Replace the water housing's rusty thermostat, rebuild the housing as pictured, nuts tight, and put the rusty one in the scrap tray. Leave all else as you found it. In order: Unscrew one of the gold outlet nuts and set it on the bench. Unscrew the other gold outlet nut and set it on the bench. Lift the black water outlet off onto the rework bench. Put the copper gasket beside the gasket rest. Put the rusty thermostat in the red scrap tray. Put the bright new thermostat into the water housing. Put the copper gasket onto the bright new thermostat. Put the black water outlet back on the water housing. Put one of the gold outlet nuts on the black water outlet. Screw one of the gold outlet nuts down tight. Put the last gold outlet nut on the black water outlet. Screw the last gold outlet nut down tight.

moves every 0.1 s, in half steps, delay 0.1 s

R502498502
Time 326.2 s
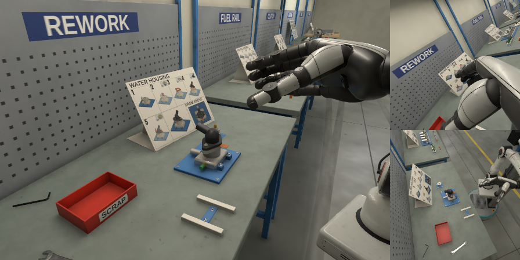C526 R528530363410539521518489598136t521485675i530648677m506649678r482650673l460647646e650522393

Ri499500500m500498500
Ri497500500m500473498r500485502l500497502
Ri494500500m501437479r501441491l502469509
Ri493500499m502422446r502416458l509424494
Rm503443439r503428424l511413455
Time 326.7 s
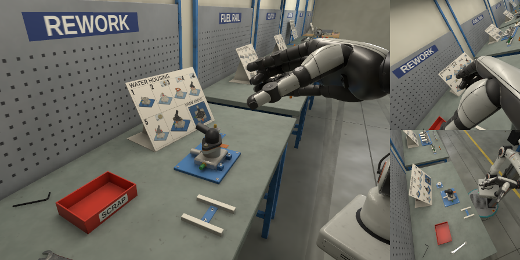C526 R528530363410539521518489598111t521484675i524647677m507586656r483590662l463611655e650522393

Rm502476455r501466433l506444432
Rm501495482r501493464l502483451
Rm500498491r501500491l501501480
Rm500500494r501500497l501502494
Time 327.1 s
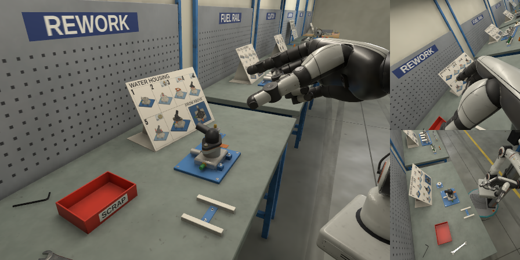C526 R528530363410539521518489598097t521484675i522643678m509562611r485556596l469554591e650522393

Rr501501498 B498504505
Rl500501496 B494513517
B489525532
B483536546
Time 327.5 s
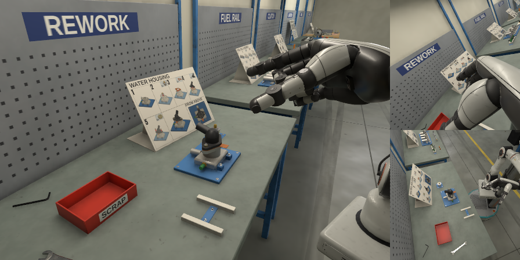C526 R527530355409539518514489598097t521484675i522643678m509562606r486557593l470556585e649522391

B478543556
B475549565
B474551569
B474551568
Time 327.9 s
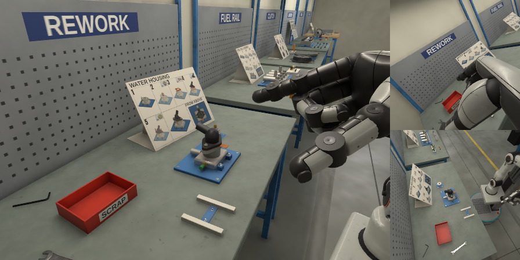C526 R525530311408539501497489599097t521484675i522643678m509562606r486557593l470555585e639522370

B476546561
B480539552
B485530541
B491519526
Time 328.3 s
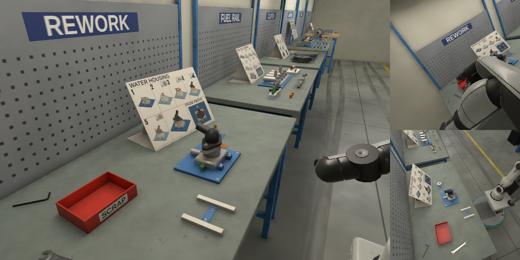C526 R531530268409539486480488597097t521484675i522643678m509562606r486557593l470555585e633522345

hold
hold
hold
hold
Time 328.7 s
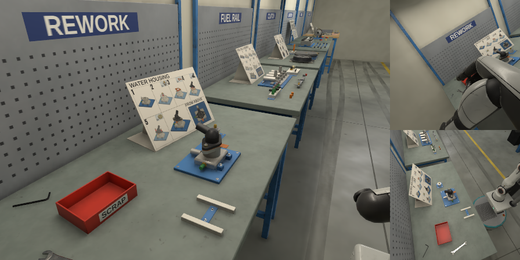C526 R533530262409538483477489597097t521484675i522643678m509562606r486557593l470555585e632522339

hold
hold
hold
R491508513503502494500t500503501i499499500
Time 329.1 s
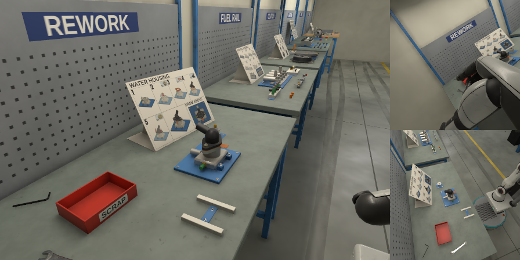C526 R533530261409539483477489597097t521484675i522643678m509562606r486557593l470555585e632522339

R479518524509502487500t500509501i499493500
R460532541515504476500t500511501i500491500
R449542555521506467500t500511500i500492499
R445548563521506465500t500512500i500492499
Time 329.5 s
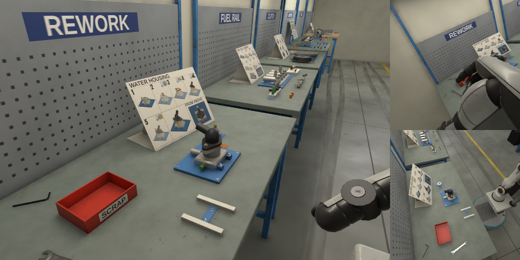C526 R527536268415551489477483596082t522494677i521634679m509562606r486557593l470555585e632522339

R451546562519506465500t500513500i500489500
R461538556516504468500t500513500i500488500
R468534549513504474500t500512500i500488500
R469536555512502472500t500512500i500489497
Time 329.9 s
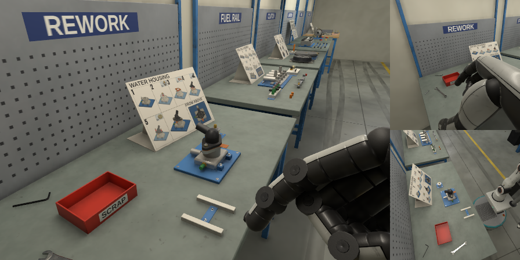C526 R517547281430572500475476594061t522509676i521621678m509562606r486557593l470555585e630523338

R466540563510502467500t500510498i500488489
R470536561508500469500t500510493i501488482
R476532552507500473500t500510485i502489482
R477532559508498471500t501508484i502490489
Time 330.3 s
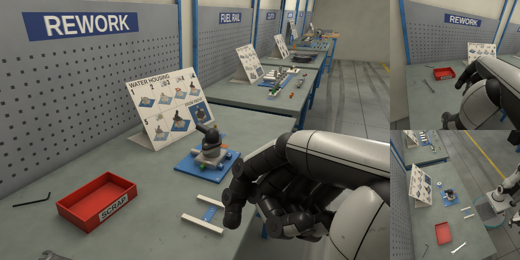C526 R511557295451587506469476592035t522526670i523602660m509562606r486557593l470555585e628523337

R475536566506498469500t500503492i502490496
R479532565504498470500t501505492i501490500
R482528560501496472500t501510494i501488500
R484530562499494473500t502511495i501495500
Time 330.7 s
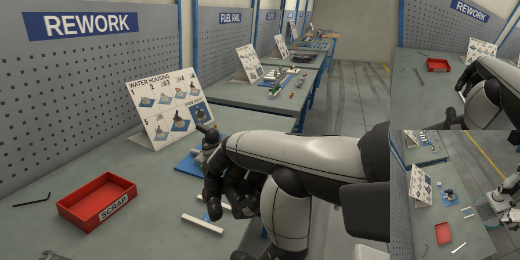C526 R507564307470595508463481591024t523532658i524592657m509562606r486557593l470555585e625523336

R483530566499494473500t502508498i501494499
R486528571497492473500t501506500
R487524569497492475500t500509500i500497500
R491522568494492477500t500502498i501495498m500500498r500500499l500500499
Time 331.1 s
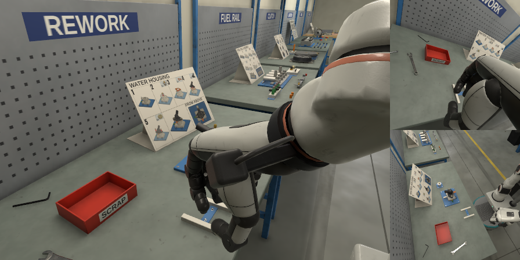C526 R504572323493600504454493588008t524544655i526585657m509562605r486557593l470555585e621523337

R492520564494490478500t500499500i500499500m501500500r499500500l501500500
R493518570492488480500t500502500m500500501
R494518576492488480500t500505499i500496499m500500499r500500499l501500499
R494516574491488482500t501513495i502489494m500500496r500500496l500500496
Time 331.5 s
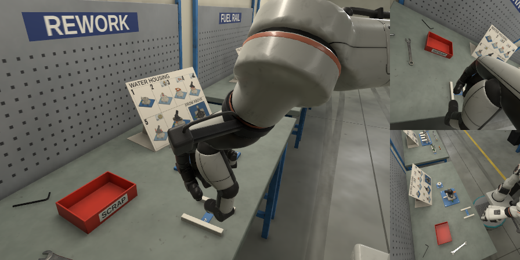C526 R503576336509600499447506584006t524546655i526584656m509562605r486557593l470555585e619524339

R496512564490488488500t500501500i500501500m500500501r500500501l500500501
R499510569490488490500t500499502m500500502l500500502
R500508575490488490500i498508504r500500503
R502506576489486492500
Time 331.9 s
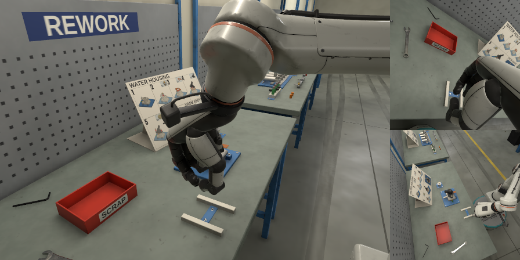C526 R503580351521598492440519578001t525550654i526583656m509562605r486557594l470555585e616524341

R502506576489486494500t500499500
R504504572489488496500
R505502570490488498500
R506500574492486500500
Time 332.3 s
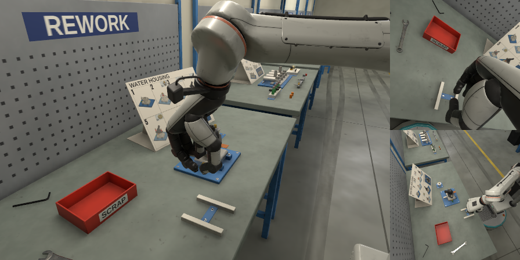C526 R503581367527595486434529569003t525549654i525584657m509562605r486557594l470556585e613525345

R507500579491486502500
R508500575493488503500
R511498569493490505500
R512496574495488507500
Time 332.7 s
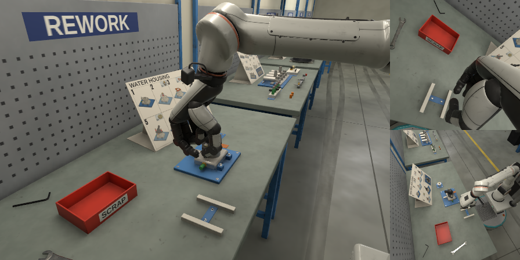C526 R504581383529594483427533559003t525549654i525584657m509562605r486557594l470556585e611525349

R515494580495488507500
R516494576497490507500
R515494568498490508500
R519494571500490508500
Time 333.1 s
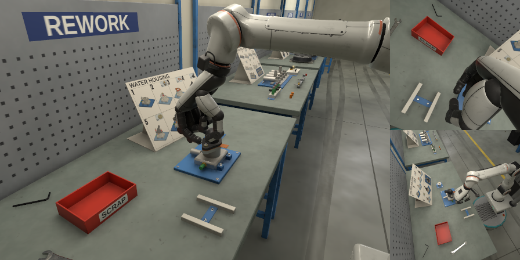C526 R507580401525595481419531550003t525549654i525584657m509562605r486557594l470556585e611526355

R521494579500490510500
R523492574500490510500
R522492565500492510500
R525490572504492511500
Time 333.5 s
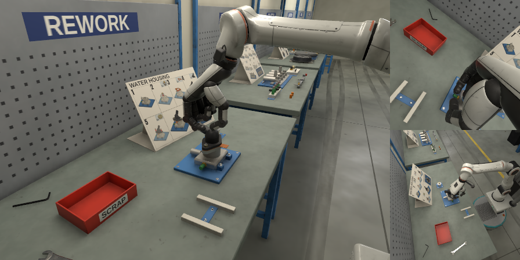C526 R511579416521596483414527544003t525549654i525584657m509562605r486557594l470556585e611527358

R531490581506492511500
R532490575504492511500
R527492560504494509500
R514494533
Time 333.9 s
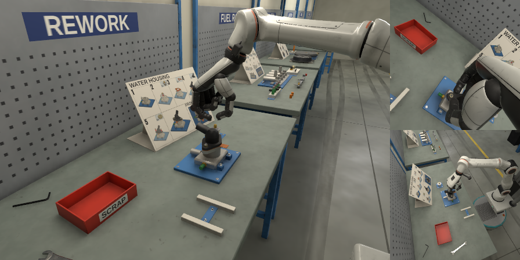C526 R516578433514598486410518539003t525549654i525584657m509562605r486557594l470556585e613527363

R506496509502500502500
hold
hold
hold
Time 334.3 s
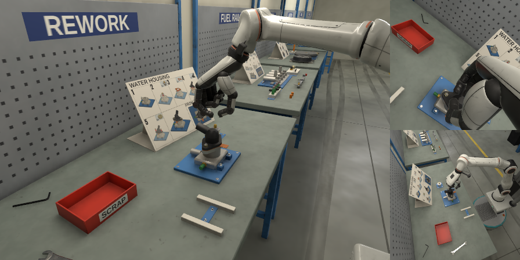C526 R517577435512598487409516539003t525549654i525584657m509562605r486557594l470556585e613527364

hold
hold
R503496496
hold
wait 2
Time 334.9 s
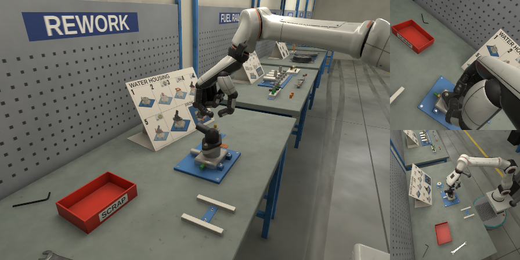C526 R517577435512598487409516539003t525549654i525584657m509562605r486557594l470556585e613527363

R518494532503496505500
R534490566508494510500
R540488577508494512500
R541488573508494512500
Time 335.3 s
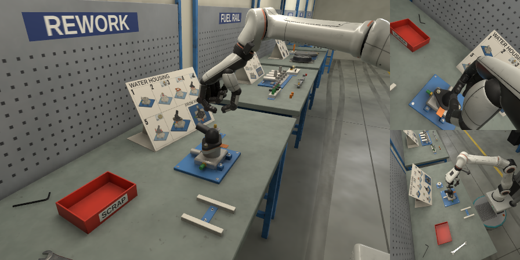C526 R521576445508599492408511536003t525549654i525584657m509562605r486557594l470556585e614527365

R538492566510496510500
R531498559511498508500
R520518547507498507500
R507540536505498505500
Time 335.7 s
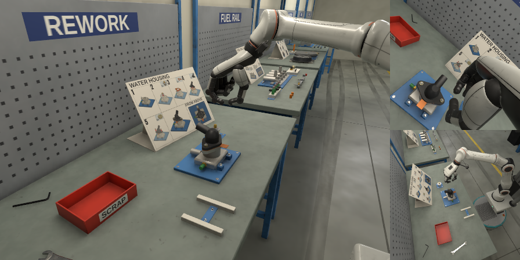C526 R528575459501600498406502534003t525549654i525584657m509562605r486557594l470556585e616528369

R496544520
R493538507
R494520497502500500500
hold
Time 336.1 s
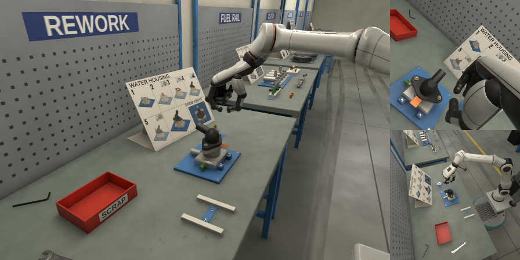C526 R527584463500600499406501533003t525549654i525584657m509562605r486557594l470556585e616529371

R502496498
hold
hold
R502508498e500510500
R502526498e500528500
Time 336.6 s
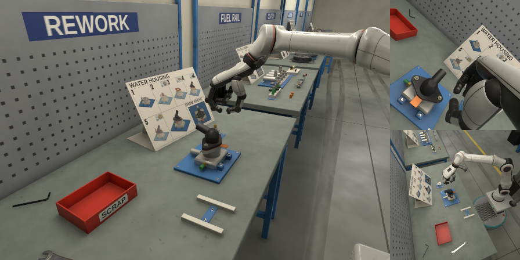C526 R527585463500600500406500533003t525549654i525584657m509562605r486557594l470556585e616530371

R502540498e500540500
R500542498e500542500
R500536498e500540500
R500522498e500530500
